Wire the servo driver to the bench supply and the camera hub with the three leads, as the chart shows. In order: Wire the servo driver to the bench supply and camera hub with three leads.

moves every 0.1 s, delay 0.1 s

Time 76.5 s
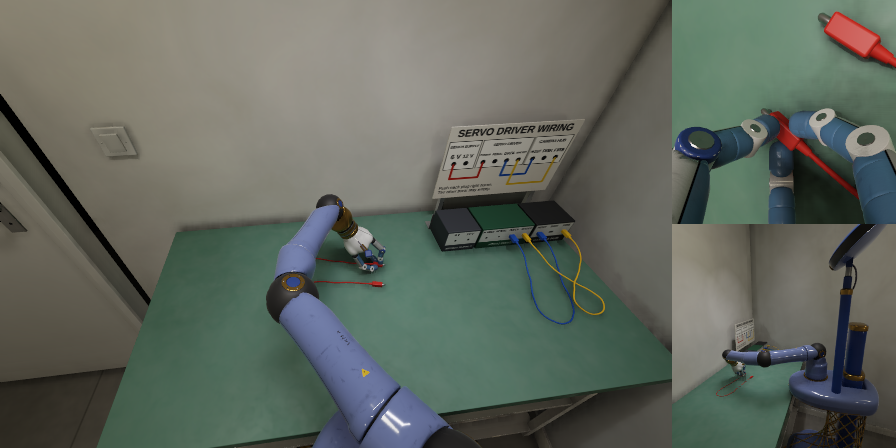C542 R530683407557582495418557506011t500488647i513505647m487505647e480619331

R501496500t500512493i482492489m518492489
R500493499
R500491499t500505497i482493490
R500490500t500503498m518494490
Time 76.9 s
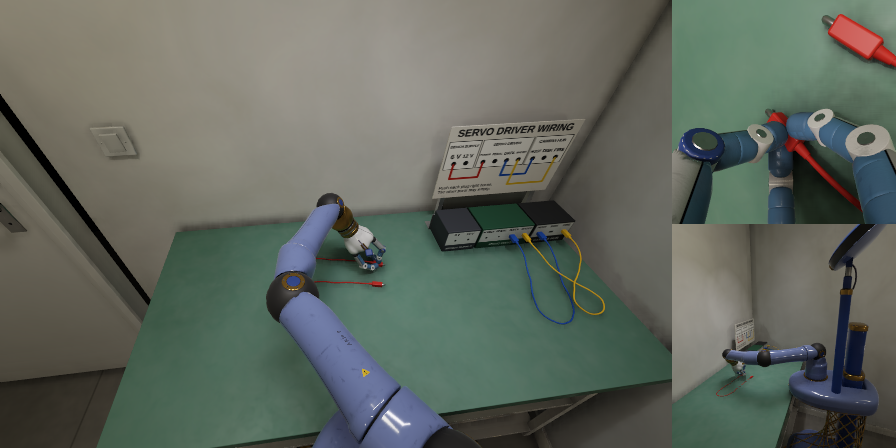C542 R530681406557582495418557506004t500495643i512504645m488504645e480618331

R500492500i482494490
hold
hold
Ri481495490m518495490
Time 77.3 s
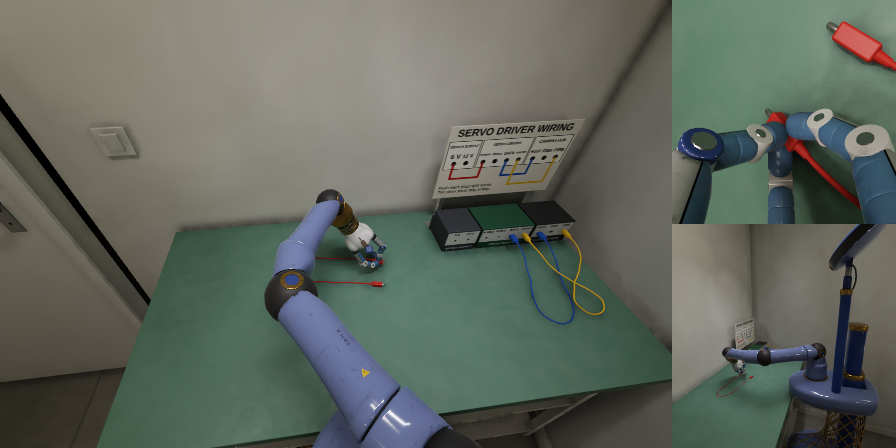C542 R530678406557582495418557506004t500494643i512504645m488504645e480617330

R501499500t500506497i478493487m522493487
R501495500t500514492i469488477m530488477
R503490500500499501500t500515490i467487474m532487474
R512480497500493502500t500514491
R523473495500485504500t500511492i468488474
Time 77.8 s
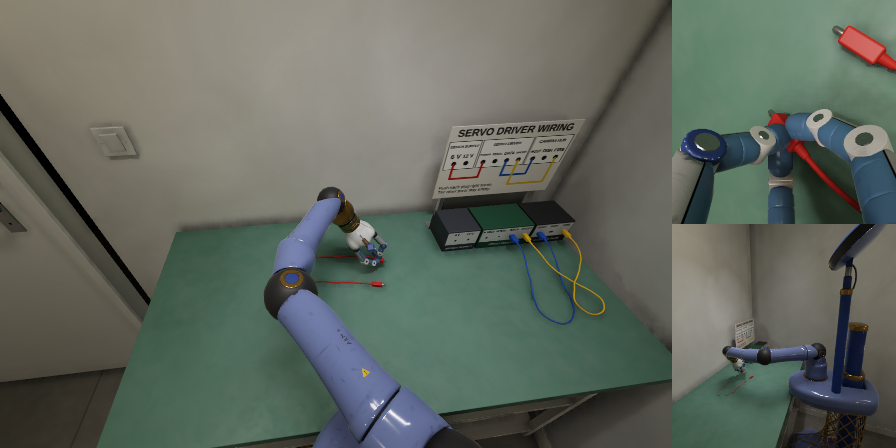C542 R532674406556583497417556503002t500497641i511503645m489503645e479613329

R530475493500478506500t500510493m532488474
R534482492499474507500t500510494i467489474m533488474
R536487492499472508500i466489473m533488473
R537490492498471508500
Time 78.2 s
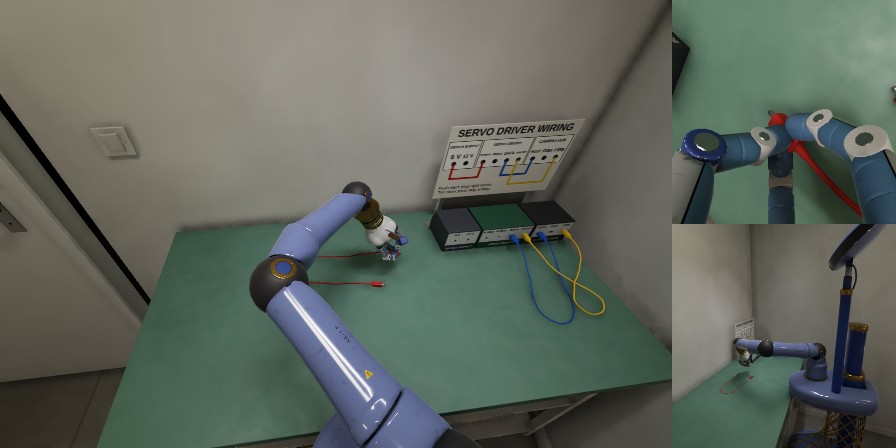C542 R543667405547587511415548478002t500497641i511503645m489503645e477602326

R538493492497470506500
R538495493498470504500t500509494i466488472m534488472
R539497493500470501500
R538498493502471498500t500508495
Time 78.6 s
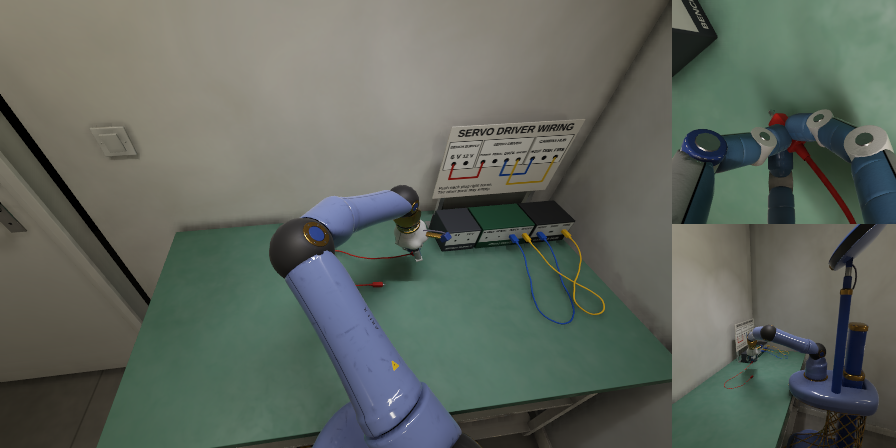C542 R559664402532592525429540442001t500497641i511503645m489503645e487582327

R537500493506471496500e546459499
R535501493509472495500t500507496i465489471m535489471e554458496
R532502492511475494500e557463494
R528502492511478494500e545480498
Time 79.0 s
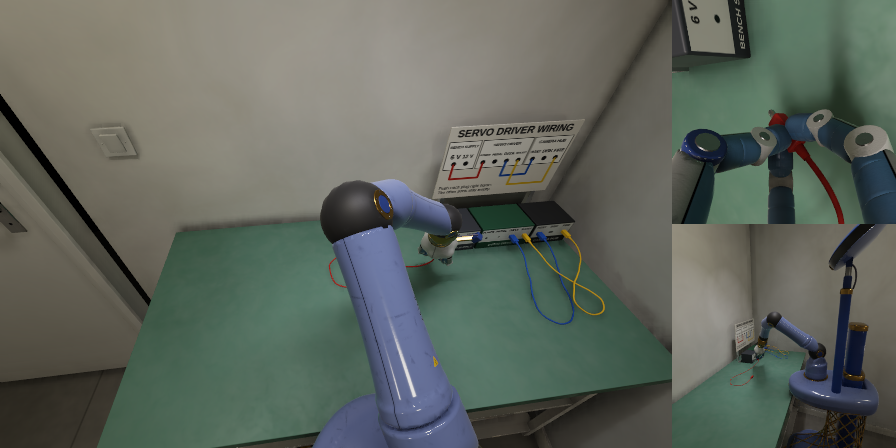C542 R575665400522586547463551423001t500497641i511504645m489504645e513562327

R528504493512478495500t500506497m534489473e531500508
R531506496515476496500i465490472m534490473
R535507500517475497500
R535509505517475498500t500505497i466491473
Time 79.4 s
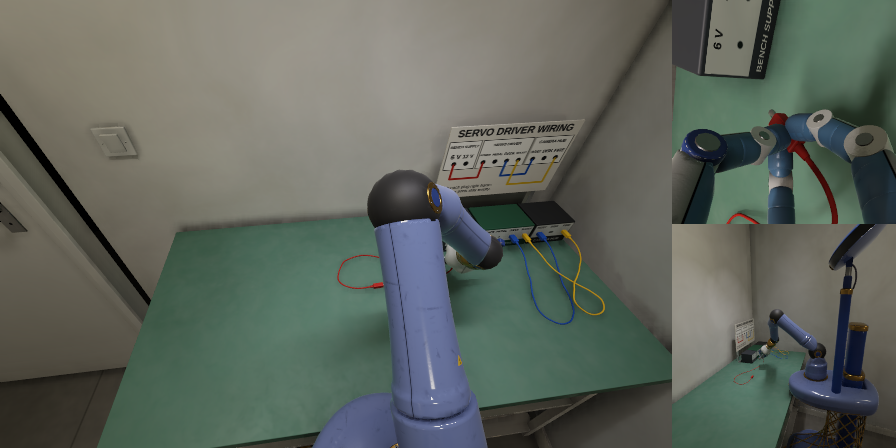C542 R586667398510576564487565425002t500497642i511504645m489504645e522563331

R528511512514478499500t500504498i467491474m533491475
R520512520510483500500
R510511523506489501500t500503499i466491474
R503508519m534491474
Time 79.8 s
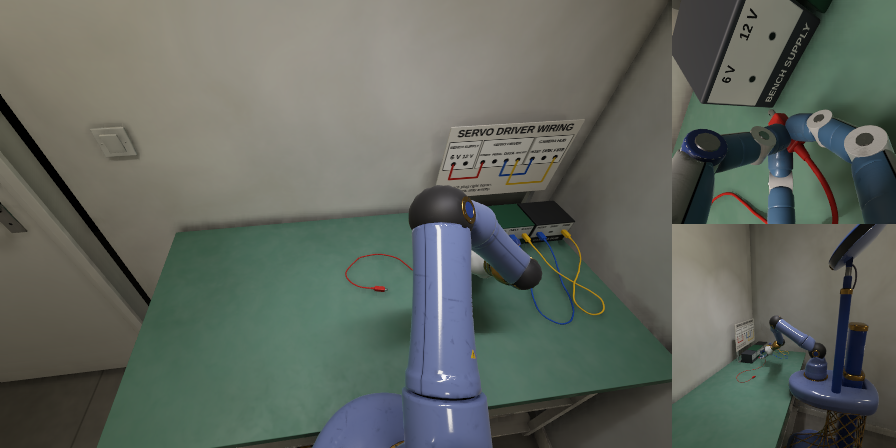C542 R596671405492564576508577436002t500497642i511504645m489504645e540576340

R499504511t500502499i467492474m534492474
R498501505501499500500t500502499m533492475
hold
Rt500501500
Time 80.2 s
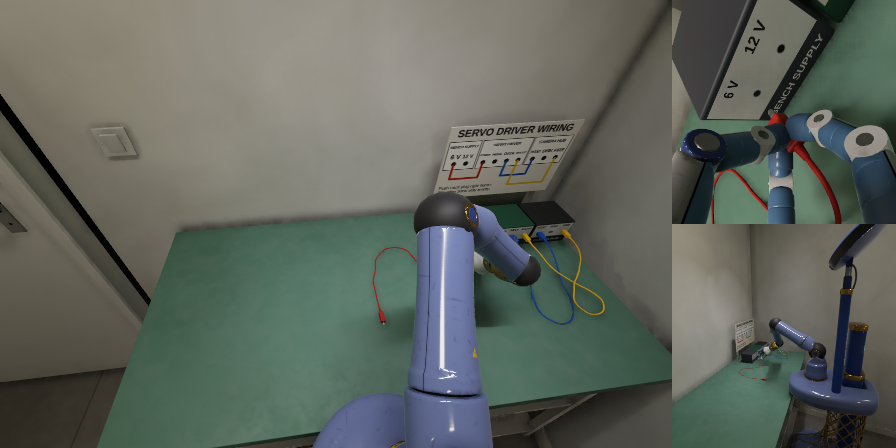C542 R596673409489563577509578438002t500496642i511504645m489504645e543581342

Ri466492474m534492474
R500500502
R501500505t500501500
R500499507m534493474
R500499508t500500501
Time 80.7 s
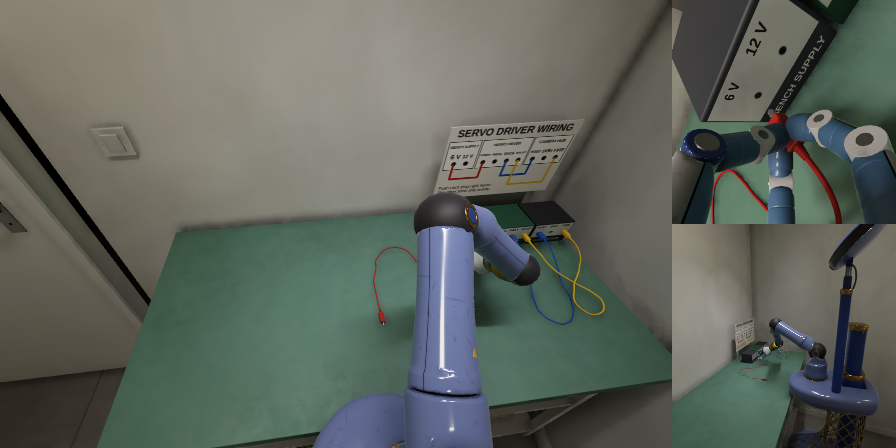C542 R596673410489563577509578438002t500496642i511504645m489504645e543581342

R499499508t500499501i466493474
R499500507
R499500506
R499499504m534493475
